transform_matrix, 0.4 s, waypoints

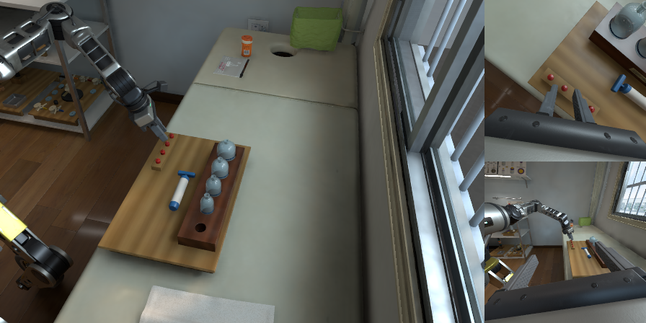R 423 -90 981, -17 98 -7, 95 18 25, 110. L 381 494 771, 33 27 -90, 64 -77 0, 30. Base. Camera 942 -212 1510, -28 66 -69, 90 43 5
right matrix: -0.256 0.951 -0.170 0.423 0.024 0.182 0.983 -0.090 0.966 0.248 -0.069 0.981; gripper: 0.110
left matrix: 0.695 0.637 0.334 0.381 0.575 -0.771 0.273 0.494 0.431 0.002 -0.902 0.771; gripper: 0.030
base: 0.000 0.000 0.000

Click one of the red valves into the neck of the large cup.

left matrix: 0.695 0.637 0.334 0.387 0.575 -0.771 0.273 0.498 0.431 0.002 -0.902 0.738
